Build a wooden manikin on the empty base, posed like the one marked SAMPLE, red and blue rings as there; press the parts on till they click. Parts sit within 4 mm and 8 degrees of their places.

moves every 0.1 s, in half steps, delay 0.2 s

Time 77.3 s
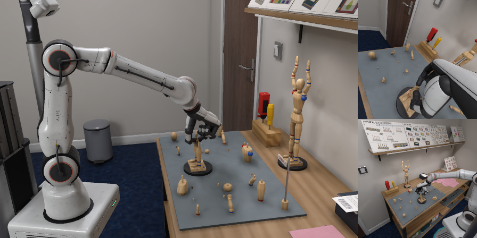C521 R514646565485599508577507563007t525545654i526585657m509564589r486560580l469559572e408545506

Ri499503500m500499510r500499506l501499504
Rm500500507r500499504l501499507
Rm500501505r500500503
Rr500500503l501499505
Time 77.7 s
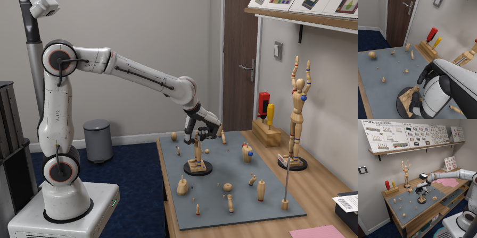C521 R514647565485599508577507563016t524540655i525593657m509561600r486558587l469557578e408545506

Rr500500503
Rr499500503
Rr499500503
hold
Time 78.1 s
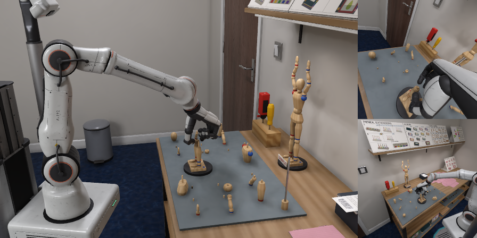C521 R514647565485599508577507563017t524540655i524593657m509562605r486558591l470555584e408545506

Rr500500501
R498488498
R498478500
R494480510500498498500
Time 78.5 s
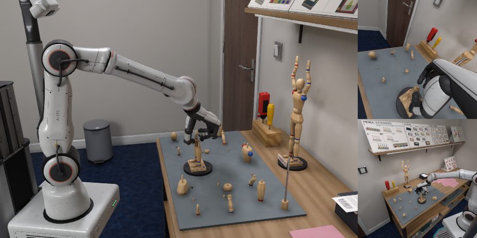C521 R514646565485599508577507563016t524540655i524593657m509562605r486557594l470555585e408545506

R490492526498494498500
R488506546498492496500
R491520562498490494500
R503532576496486492500
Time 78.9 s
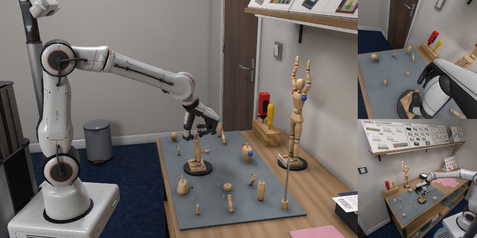C521 R513643569486599507576506565017t524540655i524593657m509562605r486557594l470555585e407545506

R519542582496482488500
R533548576498482488500
R543548562500484488500
R544546546500486490500
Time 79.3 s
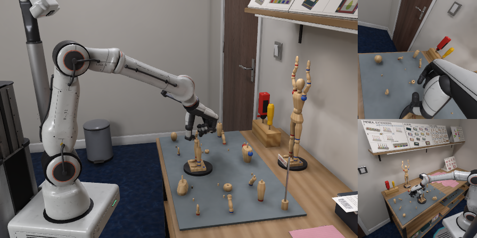C521 R515652586492600501568504573016t525540655i524593657m509562605r486557594l470555585e415547511

R540544530500490492500
R530540516502494492500
R520536508504496494500
R510528500
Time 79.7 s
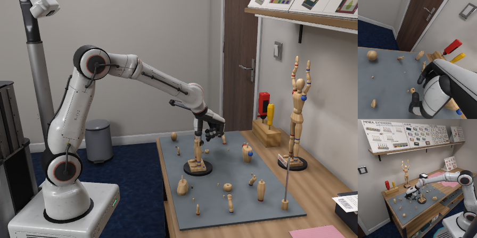C521 R525662595498600499560503580016t525540655i524593657m509562605r486557594l470555585e428552519

R502518498502500498500
R498506498
hold
hold
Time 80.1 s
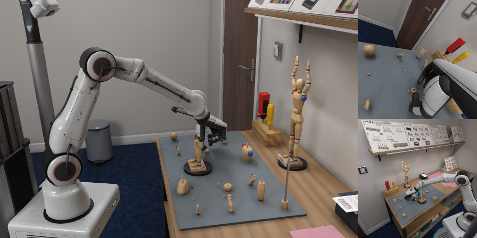C521 R527668596499600500559501581016t525540655i524593657m509562605r486557594l470555585e432554521

hold
R498508498
R498516498
R498522500
R500522500500500498500
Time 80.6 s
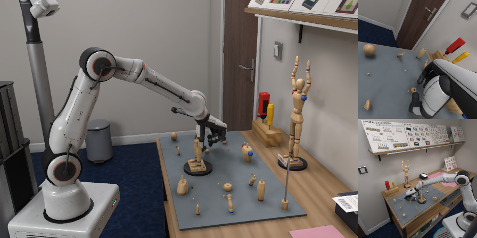C521 R527669596500600500559500581016t525540655i524593657m509562605r486557594l470555585e432554522

R498516498
R498506498
R498500498
hold
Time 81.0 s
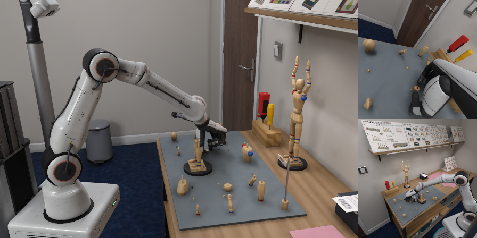C521 R527674596500600500559500581016t525540655i524593657m509562605r486557594l470555585e434555523

hold
Rt500503500i501497500
Rt500505500i501495500
Ri501495500
Rt500503500i500495500
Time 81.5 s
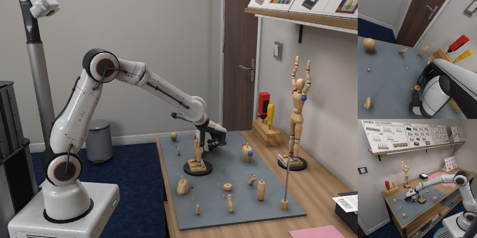C521 R527674596500600500559500581014t525541655i525592657m509562605r486557594l470555585e434555523

Ri500495500
Rt500502499i500495500
Rt500503500i501495500
Rt500504500i501495500
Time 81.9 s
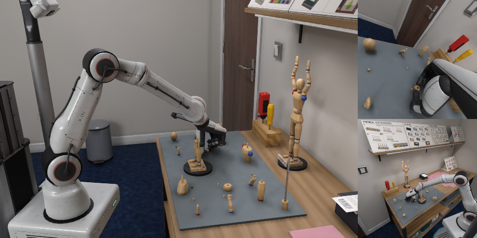C521 R527674596500600500559500581007t525546655i525585657m509562605r486557594l470555585e434555523

Rt500500499i500499499
Rt500502498i500497498m500500498r500500498l500501498
Rt501505497i501495497m500499495r500500496l501500496
Rr500500496l501501496
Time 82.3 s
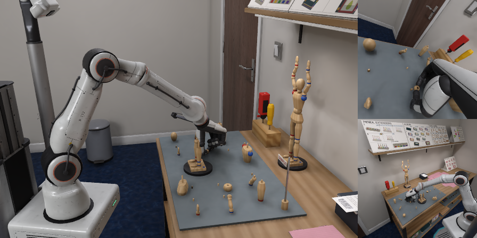C521 R527674596500600500559500581005t525546655i526583657m509562605r486557594l470555585e434555523

Rt501507498i501494497m500500495r500500496l501501496
R498496498m500500495r500500496l501501496
R498490498m500500496r500501496
R498482500m500500496r500501496l500501497
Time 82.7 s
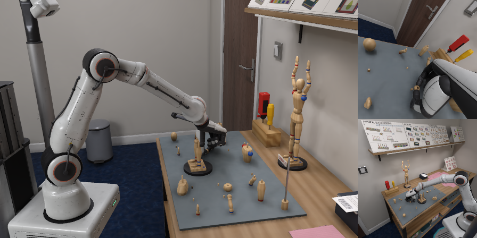C521 R527674596500600500559500581003t525548654i526582656m509562598r486557588l470556579e434555523

R500478500m500500496r500501496l500501497
R500474498m500500496r500501496l500501497
R498474498m500501497r500501497l500501497
R498478498
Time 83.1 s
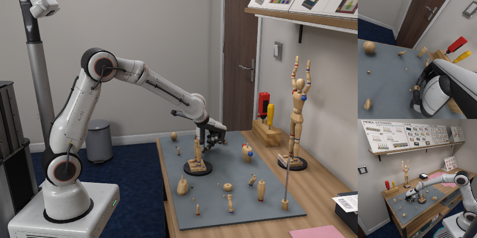C521 R527671596500600500559500581003t525548654i526582656m509562593r486558583l470558575e433555522

R498484498m500502498r499502498l500501499
hold
hold
hold
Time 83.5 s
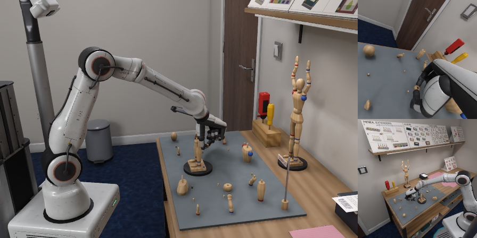C521 R527667596500600500559500581004t525548654i526582656m509564590r486560580l469559572e431554521

hold
R498486500
R498472498
R498452494
R496440488
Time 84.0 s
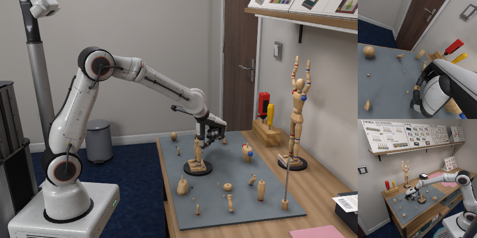C521 R527665596500600500559500581004t525548654i526582656m509564589r486560580l469559572e431554521

R492426476
R488416462
R484420444
R479432426
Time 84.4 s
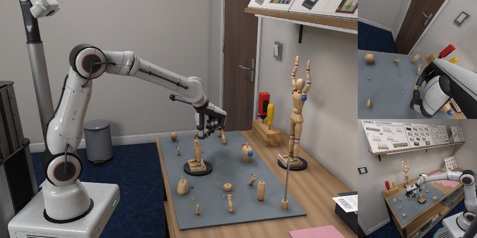C521 R526651592501600500559499580004t525548654i526582656m509564589r486560580l469559572e426551517

R475450414
R475464410
R475476412
R477486420
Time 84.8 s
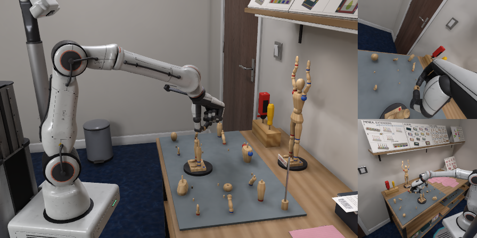C521 R521638576501600501559499580004t525548654i526582656m509564589r486560580l469559572e414547509

R481496430498500500500
R484502440
R488508456
R492512468
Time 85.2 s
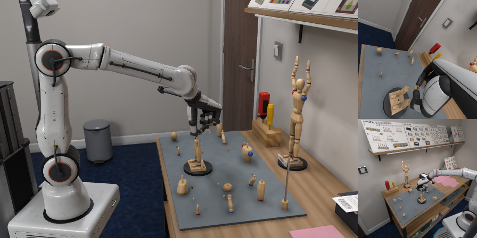C521 R517635560502600501560498580004t525548654i526582656m509564589r486560580l469559572e404545504

R496514484
R498514494
R498510498
hold
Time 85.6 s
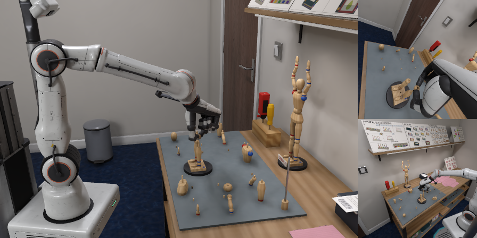C521 R516638554502600501559499580004t525548654i526582656m509564589r486560580l469559572e402545503

R498498498
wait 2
R500502500
R500506500
R498508498
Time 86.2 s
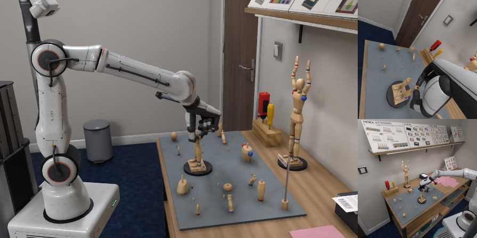C521 R516639554501600500559499580004t525548654i526582656m509564589r486560580l469559572e403545503

R498508498
R498508498
R498508498
hold
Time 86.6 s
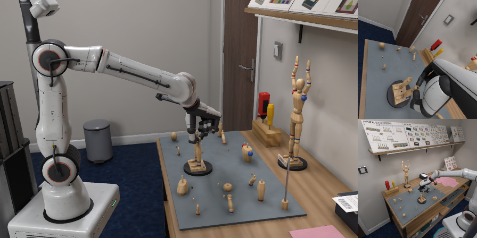C521 R516640554501600500559499580004t525548654i526582656m509564589r486560580l469559572e403545503

hold
hold
R500504500
R500508500
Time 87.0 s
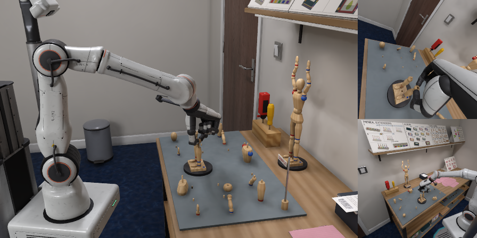C521 R516642554501600500559499580004t525548654i526582656m509564589r486560580l469559572e404545504

R498512498
R498514498
R498516498
R498514498
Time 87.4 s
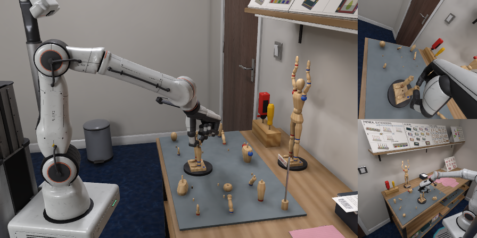C521 R516644554501600500559499580004t525548654i526582656m509564589r486560580l469559572e404545504

R498508498
R500504498t501504498i501496498
Rt500501499i500498499
Rt500499500i500501500
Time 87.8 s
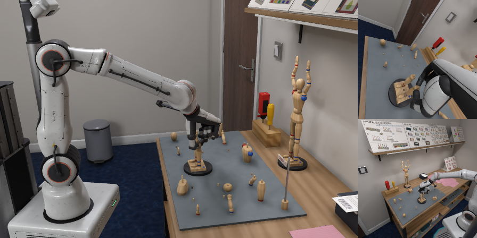C521 R516647554501600500559499580004t525548654i526582656m509564589r486560580l469559572e405545504

Rt500499500
Rt500498500i500502500
Rt500498500i500502500
Rt500495500i499507500m500499502r500499502l500499502
R498500500t500494500i499508500m500499508r501496504l500499504
Rt500496500m500497510r500498508l500498504
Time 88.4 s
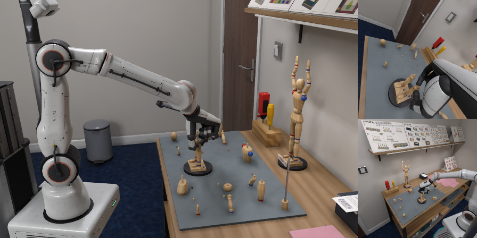C521 R516647554501600500559499580008t525545654i526585657m509564589r486560580l469559572e406545504

Rm500499510r500499506l502496505
Rm499500507r500500504l501498505
Rm499501505r500500503
Rr500500503l501500503
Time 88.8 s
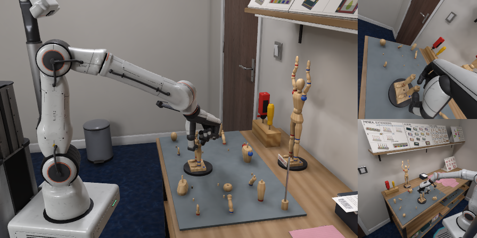C521 R516647554501600500559499580016t525540654i525592657m509561600r486557587l469556578e406545504

Rr500500503l501500503
Rr500500503
Rm500500501l500500502
Rr500500502
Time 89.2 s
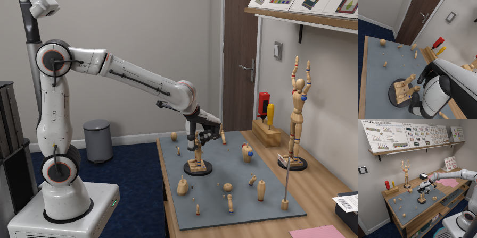C521 R516647554501600500559499580016t525540654i525593657m508562605r486557591l470555583e406545504

hold
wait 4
R498488498
R500474498t500503500i500497500
R504458492t499505500i500495500
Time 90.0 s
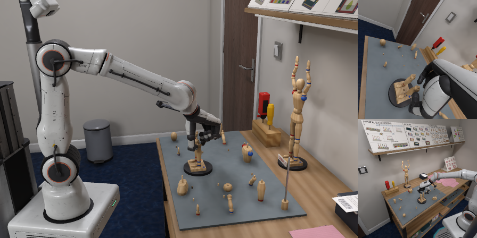C521 R516647554501600500559499580016t525540654i525593657m509562605r486557594l470555585e406545504

R512450484
R530444470498500498500t500503500
R546448456t500497500
R556456444498500498500t501499499i501497498m500500499r500500498l500500499
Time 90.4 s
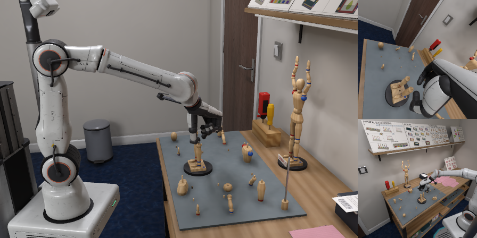C521 R518638552502600500559499580010t524544654i525589657m509562605r486557594l470555585e404545503

R563464433496500498500t500501500i500499499m500500501r499500500l501500500
R569468429496500496500t500502500i500498499m500501500
R569474429496500496500t500503499i500497499m500500498r500500498l500501498
R569478429496500496500t500501501i500500501m500500501r501500500l500501500
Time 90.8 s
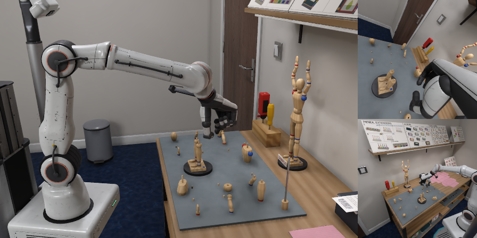C521 R531628539504600498559499581009t524544654i525588656m509561605r486557593l470555584e411546503

R567482431496500496500t500501500i500499500m500500501
R569484429496500494500t500500501i500501501l500500502
R571484427496500494500r499500501
R569486427496500494500
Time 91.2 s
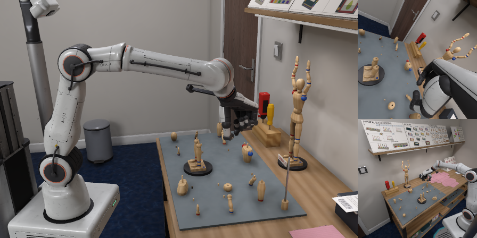C521 R547624524506600496559500581007t525546654i525587656m509561605r486557593l470556584e423549501

R567488431496502494500
R569490429496502494500
R569490429496500494500
R561494435496500496500
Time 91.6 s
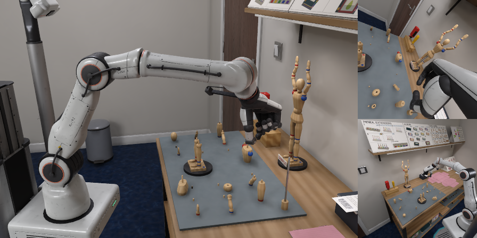C521 R564621508510599493559500581008t525546655i525588657m509561605r486557594l469556585e438554497

R554494444496500496500
R548496452
R540498462498502496500
R530504470498502496500
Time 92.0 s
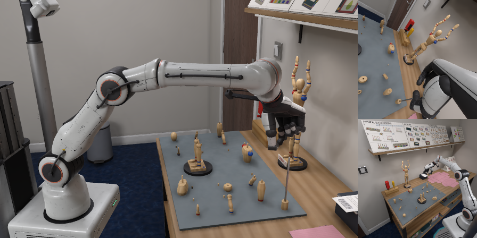C521 R577620495511599491559501581008t525546655i525588657m509561605r486557594l469556585e452564491

R520506478
R510510488
R502512498
hold
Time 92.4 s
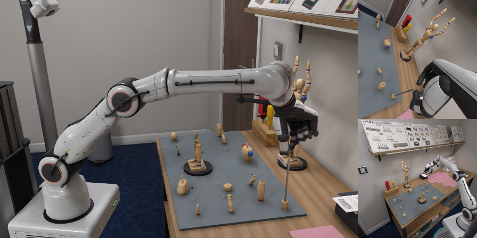C521 R584622488513599490559501580008t525546655i525588657m509561605r486557594l469556585e460572488

hold
R498498500
hold
R498500500
R496506500
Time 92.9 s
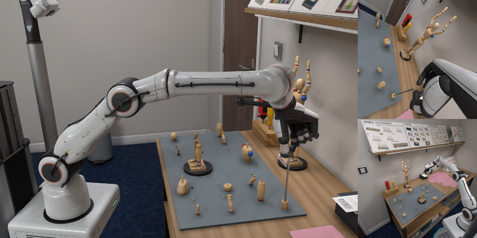C521 R584623488513599490559500580008t525546655i525588657m509561605r486557594l469556585e460572488

R496512500500500498500
R498520502
R498526502
R498526502
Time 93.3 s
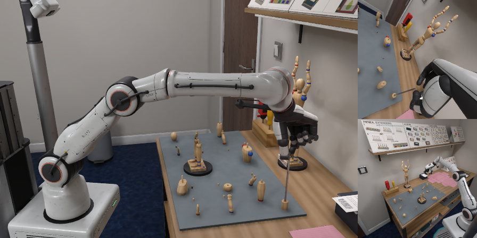C521 R584625489514599490559500580008t525546655i525588657m509561605r486557594l469556585e459571488

R498520500
R498512500
R498506498
hold
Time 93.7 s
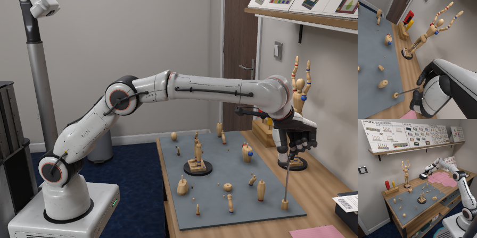C521 R584631489514599490559500580008t525546655i525588657m509561605r486557594l469556585e459571488

hold
hold
Rt500505500i500495500
hold
Rt500504500i501494500
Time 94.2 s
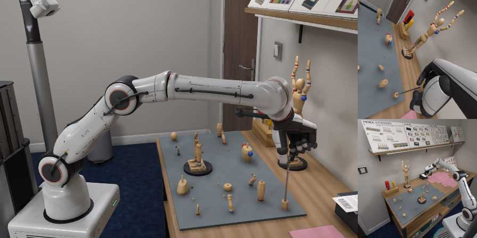C521 R584632489514599490559500580008t525546655i525588657m509561605r486557594l469556585e459571488

Rt500503500i501494500
Ri501494500
Rt500503500i500494500
Rt500504500i500495500
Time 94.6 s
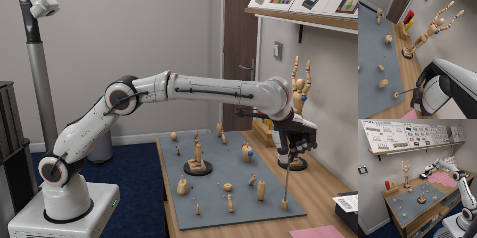C521 R584632489514599490559500580000t525551655i526581657m509561605r486557594l469556585e459571488

Rt500500499i500499499
R498498500t501502498i501496497m500500499r500500498l501500498
Rt501505497i501494496m500500496r500500496l501500496
Rt501507497i501493496m500500495r500500496
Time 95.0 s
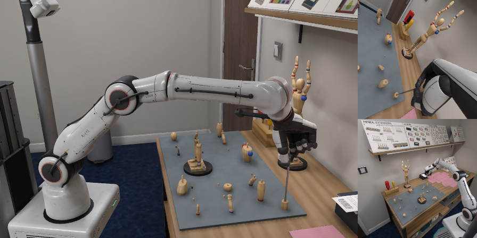C521 R584631489514599490559500580000t524553655i526577658m509561605r486557594l469556585e459571488

Rm500500495r500500496l501501496
R498496500t500507497i501493497m500500495r500500496l501501496
R498492500m500500496r500501496
R498486500m500500496r500501496l500501497
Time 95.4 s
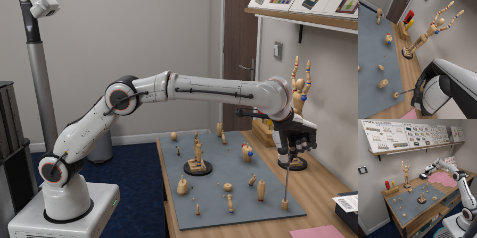C521 R584632489514599490559500580000t525553654i526575656m509562600r486557589l470556581e459571488

R496480500t501507497m500500496r500501496l500501497
R498474500m500500496r500501496l500501497
R498468500m500501496r500501497l500501497
R498468500
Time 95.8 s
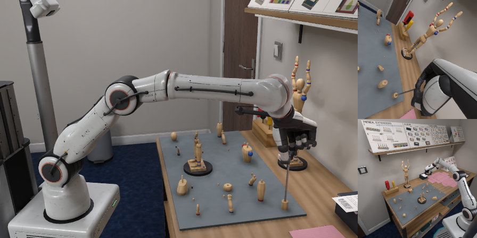C521 R584629489514599490559500580000t524553654i526575657m509562594r486557584l470558576e459571488

R498470498m500502498r500502498l500501498
R498474498
R496480500
R498488500r499502499
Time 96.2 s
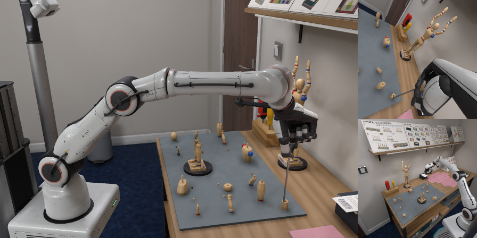C521 R584623489514598490559500580000t524553654i526575657m509563590r486559581l469559573e459571488

R498494500
hold
hold
R494488504500498498500
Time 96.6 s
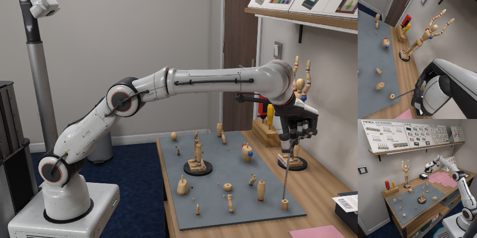C521 R584620489514599490559500580000t524554654i526575657m509564589r486561579l469560572e460572488

R488476510
R476466522500496500500
R464462534500496500500
R450458546502496500500
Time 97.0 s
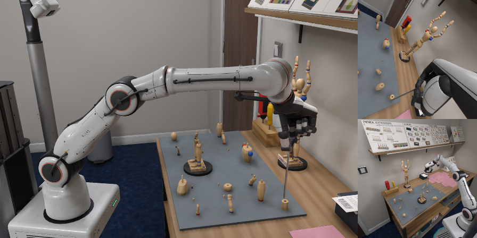C521 R583618490515598490559499581000t524554654i526575657m509564589r486561579l469560572e458571488

R438454559502494500500
R433456567502492500500
R433460567502492500500
R431462567504492500500
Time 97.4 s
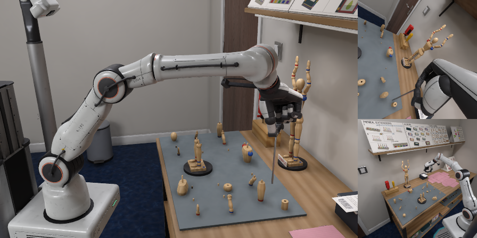C521 R573609500516598491556498583000t524554654i526575657m509564589r486561579l469560572e448561493

R431464569504492500500
R429464571504492502500
R429466571504490502500
R429468571504490502500
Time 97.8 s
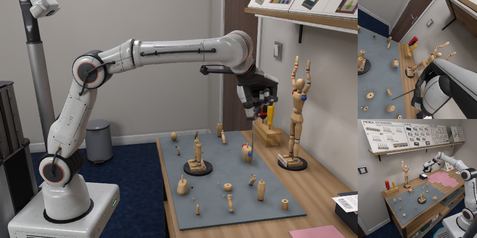C521 R559601515518598494551496586000t524554654i526575657m509564589r486561579l469560572e433552498

R427472571504490502500
R427474573504490500500
R427474573504492500500
R429478571504492502500
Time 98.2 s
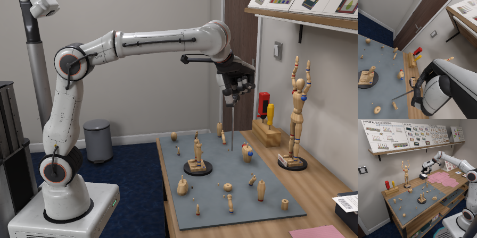C521 R543595531518598497544494589000t524554654i526575657m509564589r486561579l469560572e419547502

R429484569504492502500
R433494567504492502500
R440500558504494502500
R452512546504496502500
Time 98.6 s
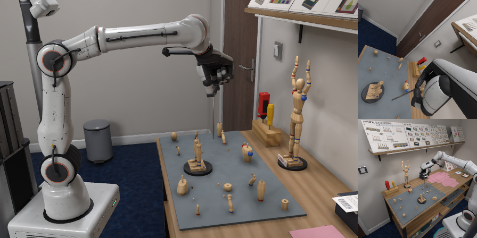C521 R528591547519598500539492592000t524554654i526575657m509564589r486561579l469560572e406545503

R462524536504496500500
R476540520
R488552508502498502500
R496566500502498502500
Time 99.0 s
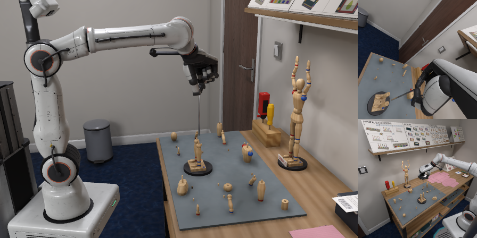C521 R517594559519598502536491593000t524554654i526575657m509564589r486561579l469560572e397545502

R500576498
R500576498
R498566498
R498554498
